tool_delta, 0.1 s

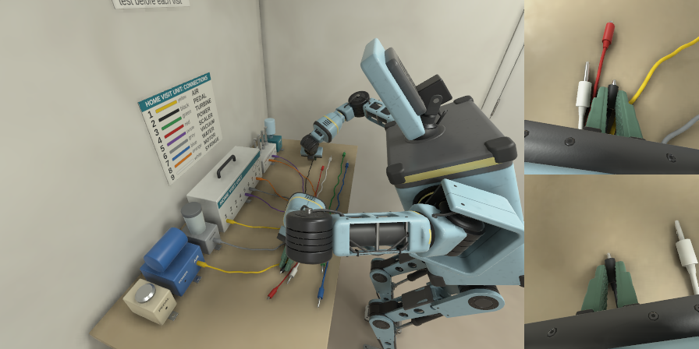R 231 713 1191, 22 76 61, 94 0 -33, 12. L 15 712 499, -42 75 -51, -77 0 64, 12. Base. Camera 729, -5 56 83, 100 9 0

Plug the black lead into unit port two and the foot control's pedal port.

R499499502500499500488 L498501501500499500488 B500500500
